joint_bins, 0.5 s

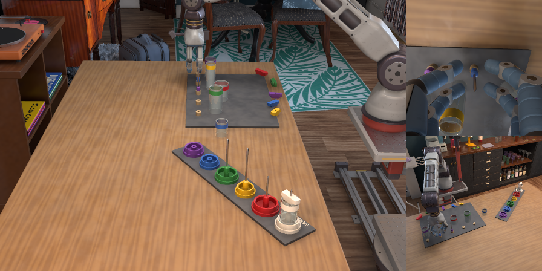R joints 17 45 68 0 67 69, 965 -202 82, 1 -1 -100, 7 -100 1, 27, tips 18 -21 147, 18 21 147, -18 21 147, -18 -22 147. Torso joints 344. Base. Camera 943 1577 772, -1 -88 -48, -100 0 1

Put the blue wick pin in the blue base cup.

128 131 129 128 124 128 14 128 135 128 128 120 128 128 121 128 128 134 128 128 128 128 128
